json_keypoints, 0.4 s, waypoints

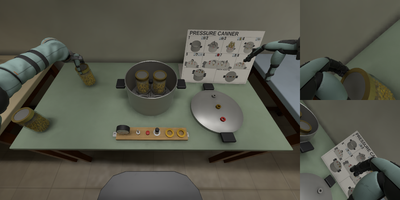R 477 -361 312, 0 0 -100, 99 17 0, 81, tips 13 -10 103, 18 89 104, 3 90 105. L 708 393 123, 0 0 -100, -98 -18 0, 69, tips 13 2 104, 17 -79 105, 4 -79 105. Base. Head 0 45. Camera 162 0 577, 57 0 -82, 0 -100 0
{"right": {"points": [476.7, -361.0, 432.4, 427.5, -369.6, 312.3, 526.7, -352.6, 312.6], "thumb": [12.6, -10.4, 103.3], "index": [17.8, 89.0, 104.3], "middle": [3.4, 89.6, 105.3]}, "left": {"points": [708.4, 393.0, 243.0, 664.3, 385.0, 123.2, 751.7, 401.1, 122.9], "thumb": [12.9, 2.3, 104.1], "index": [17.5, -79.5, 105.1], "middle": [3.6, -78.9, 104.9]}, "base": [0.0, 0.0, 0.000], "head": [-0.002, 0.785]}

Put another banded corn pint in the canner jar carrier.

{"right": {"points": [476.6, -361.2, 432.4, 427.4, -369.7, 312.2, 526.6, -352.7, 312.6]}, "left": {"points": [708.3, 393.1, 253.1, 672.7, 386.8, 133.2, 743.1, 399.7, 133.0], "thumb": [13.7, -29.2, 102.5], "index": [17.5, -60.9, 105.9], "middle": [3.6, -69.3, 104.9]}, "base": [-0.1, 0.1, 0.000]}
